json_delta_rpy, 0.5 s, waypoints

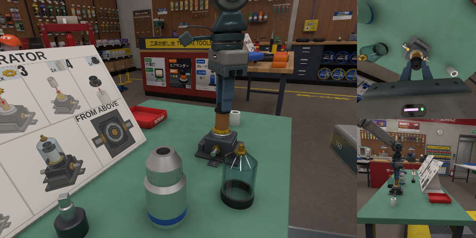R 521 109 932, 0 0 -100, 37 -93 0, 26. Camera 518 579 1085, 21 -90 -38, -98 -22 -3

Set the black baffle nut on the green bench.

{"arm": {"position": {"x": 0.0, "y": 0.1, "z": 0.0}, "rotation": {"roll": 0.0, "pitch": 0.0, "yaw": 28.3}, "grip": 0.12}}
